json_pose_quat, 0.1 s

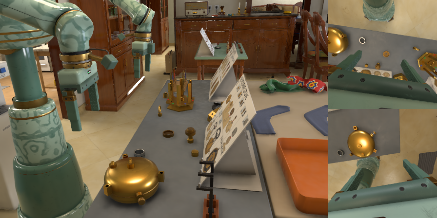R 393 -370 316, 1 -1 -100, 0 -100 1, 110. L 441 101 301, -7 -3 -100, 16 99 -4, 110. Base. Camera 658 -947 571, -12 92 -38, 99 11 -4
{"right": {"position": [0.393, -0.370, 0.316], "rotation": [0.003, 1.000, 0.000, 0.006], "gripper": 0.110}, "left": {"position": [0.441, 0.101, 0.301], "rotation": [0.036, -0.080, -0.996, 0.017], "gripper": 0.110}, "base": [0.000, 0.000, 0.000]}

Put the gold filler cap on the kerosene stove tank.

{"left": {"position": [0.481, 0.153, 0.310], "rotation": [0.012, -0.028, -1.000, 0.006]}}
